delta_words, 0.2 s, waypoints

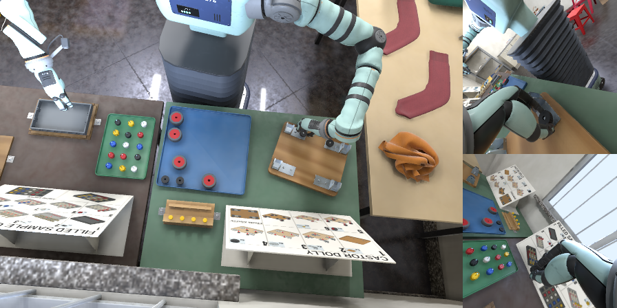R -418 846 431, 6 98 -16, 37 -18 -91, 0, tips 12 34 104, 18 42 105, 4 41 105. L 320 1026 438, 0 100 1, 89 0 -45, 15, tips 14 -20 104, 13 -59 106, 6 -37 56. Base. Camera 1065, 6 94 32, 100 -6 0

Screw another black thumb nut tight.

R right 0 tipaway 0t500504499i500497499m500499500 L right 0 ccw 27 open 1t500501500m500500502 B500500500
